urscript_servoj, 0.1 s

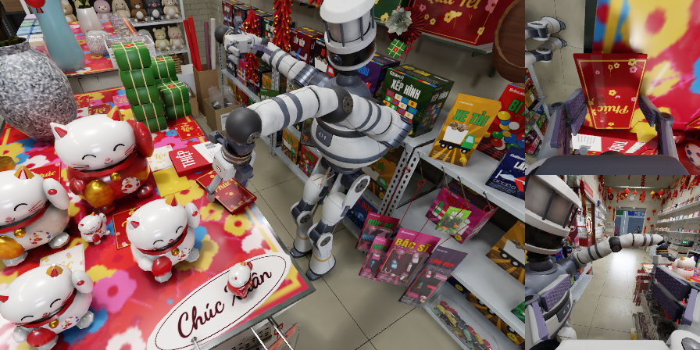R joints 151 76 67 106 5 -67 111, 291 -159 215, -9 99 -7, 99 9 6, 120. L joints 135 -3 -27 34 44 -92 92, 555 190 21, 8 -33 -94, 97 25 0, 83. Torso joints 428. Camera 722 682 504, -37 -67 -65, -88 47 1
servoj([2.6394, 1.3211, 1.1656, 1.8585, 0.0814, -1.1641, 1.9396]) # right
rq_move(0) # right
servoj([2.3545, -0.0451, -0.4698, 0.5980, 0.7627, -1.5978, 1.6142]) # left
rq_move(78) # left
set_torso([0.428])

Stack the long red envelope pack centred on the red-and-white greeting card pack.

servoj([2.3580, -0.0461, -0.4698, 0.6009, 0.7624, -1.5987, 1.6139]) # left
rq_move(115) # left
